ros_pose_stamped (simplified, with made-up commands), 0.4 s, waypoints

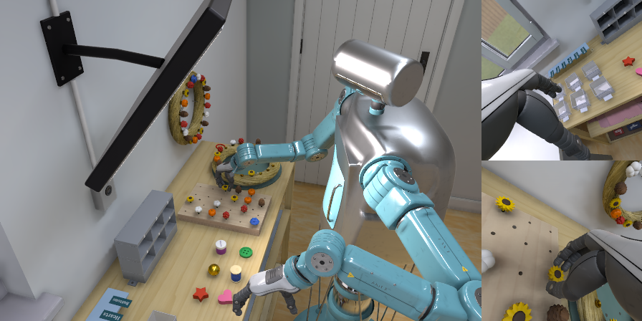R 497 -303 27, 1 0 -100, 76 -65 1, 28, tips 15 25 124, 24 68 125, 6 69 125. L 323 441 273, 0 0 -100, -100 0 0, 96, tips 15 12 123, 21 -106 124, 4 -106 125. Base. Camera 333 990 1026, 6 -83 -56, -100 -7 -1
right_pose: {position: {x: 0.4973, y: -0.3027, z: 0.0268}, orientation: {x: 0.908, y: 0.419, z: 0.003, w: 0.002}}
right_gripper: {position: 0.0282}
right_thumb: {thumb_x: 0.0155, thumb_y: 0.0252, thumb_z: 0.1242}
right_index: {index_x: 0.0239, index_y: 0.0679, index_z: 0.1251}
right_middle: {middle_x: 0.0059, middle_y: 0.0689, middle_z: 0.1246}
left_pose: {position: {x: 0.3226, y: 0.4410, z: 0.2726}, orientation: {x: -0.707, y: 0.707, z: 0.000, w: 0.000}}
left_gripper: {position: 0.0960}
left_thumb: {thumb_x: 0.0151, thumb_y: 0.0120, thumb_z: 0.1231}
left_index: {index_x: 0.0212, index_y: -0.1057, index_z: 0.1242}
left_middle: {middle_x: 0.0041, middle_y: -0.1062, middle_z: 0.1253}
base: {forward: 0.0000, left: 0.0000, turn_left: 0.000}

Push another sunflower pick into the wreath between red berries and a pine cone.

right_pose: {position: {x: 0.4971, y: -0.3027, z: 0.0264}, orientation: {x: 0.908, y: 0.419, z: 0.003, w: 0.001}}
right_gripper: {position: 0.0105}
right_thumb: {thumb_x: 0.0154, thumb_y: 0.0289, thumb_z: 0.1239}
right_index: {index_x: 0.0240, index_y: 0.0656, index_z: 0.1252}
right_middle: {middle_x: 0.0065, middle_y: 0.0638, middle_z: 0.1251}
left_pose: {position: {x: 0.3228, y: 0.4410, z: 0.2724}, orientation: {x: -0.707, y: 0.707, z: 0.000, w: 0.000}}
base: {forward: 0.0000, left: -0.0001, turn_left: 0.000}
